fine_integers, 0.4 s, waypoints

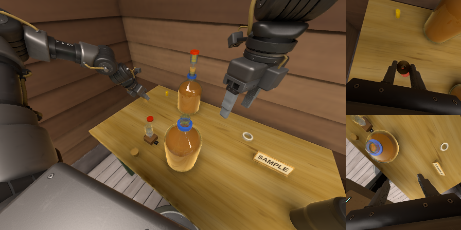R 396 -38 1135, 1 0 -100, 77 -64 1, 70. L 592 392 925, 48 -15 -86, -29 -96 0, 31. Base. Camera 126 30 1328, 66 26 -70, 37 -93 0
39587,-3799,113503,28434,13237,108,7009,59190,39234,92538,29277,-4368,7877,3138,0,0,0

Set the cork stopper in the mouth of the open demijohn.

39583,-3805,113508,28432,13237,117,7009,52957,29471,103011,27284,-9276,7257,38,4,0,-1
